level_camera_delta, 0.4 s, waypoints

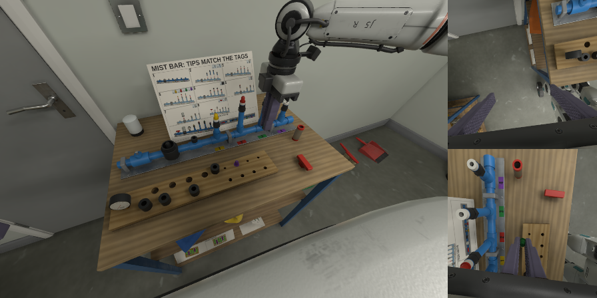R 137 311 379, 0 100 0, 24 0 -97, 12. L -444 275 38, 0 100 0, 95 0 31, 128. Base. Head -18 49. Camera 464, 0 75 66, 100 0 0

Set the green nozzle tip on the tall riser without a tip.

R512445570500500500488 L500500501
